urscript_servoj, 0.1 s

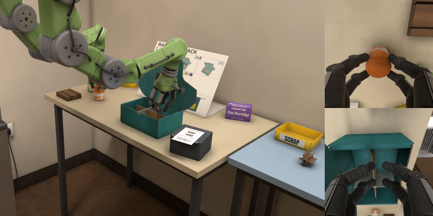R joints 2 1 43 58 149 128 -45, 536 -150 906, 0 25 -97, -100 0 0, 11, tips 18 -14 146, 18 14 146, -18 14 147, -18 -13 146. L joints 11 27 2 72 136 125 36, 569 290 869, 0 0 -100, -1 100 0, 33, tips 18 24 147, 18 -25 147, -18 -26 147, -18 24 147. Torso joints 797. Base. Camera -423 -1032 1427, 69 62 -37, 69 -73 5
servoj([0.0323, 0.0221, 0.7548, 1.0105, 2.5994, 2.2354, -0.7772]) # right
rq_move(232) # right
set_thumb([0.018, -0.014, 0.146]) # right
set_index([0.018, 0.014, 0.146]) # right
set_middle([-0.018, 0.014, 0.147]) # right
set_ring([-0.018, -0.013, 0.146]) # right
servoj([0.1870, 0.4687, 0.0307, 1.2528, 2.3781, 2.1767, 0.6291]) # left
rq_move(187) # left
set_thumb([0.018, 0.024, 0.147]) # left
set_index([0.018, -0.025, 0.147]) # left
set_middle([-0.018, -0.026, 0.147]) # left
set_ring([-0.018, 0.024, 0.147]) # left
set_torso([0.797])
set_base([0.000, 0.000, 0.0000])

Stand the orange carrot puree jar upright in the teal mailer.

rq_move(233) # right
set_thumb([0.018, -0.013, 0.146]) # right
set_index([0.018, 0.013, 0.146]) # right
set_middle([-0.018, 0.013, 0.147]) # right
servoj([0.1860, 0.4689, 0.0290, 1.2513, 2.3805, 2.1727, 0.6324]) # left
rq_move(220) # left
set_thumb([0.018, 0.017, 0.145]) # left
set_index([0.018, -0.016, 0.144]) # left
set_middle([-0.018, -0.015, 0.144]) # left
set_ring([-0.018, 0.014, 0.144]) # left
